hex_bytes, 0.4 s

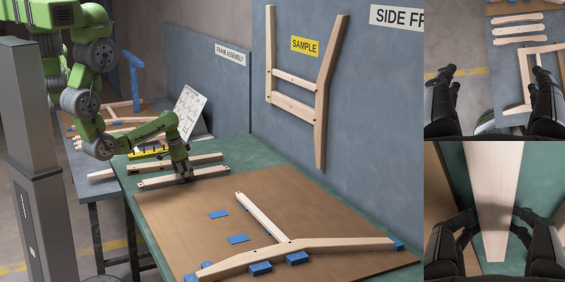R -135 808 1724, 20 98 9, -38 -1 92, 49, tips 19 -31 146, 18 33 146, -18 33 146, -18 -32 146. L -784 584 2338, -12 88 47, 97 0 24, 126, tips 18 74 147, 18 -74 147, -18 -74 147, -18 74 147. Base. Camera 1646, -1 36 93, 100 3 0

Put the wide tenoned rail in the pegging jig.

7297A558E811808855BB4800800800800800800800800800800800800800800800800800800000800800800800800800800800800800800800800800800
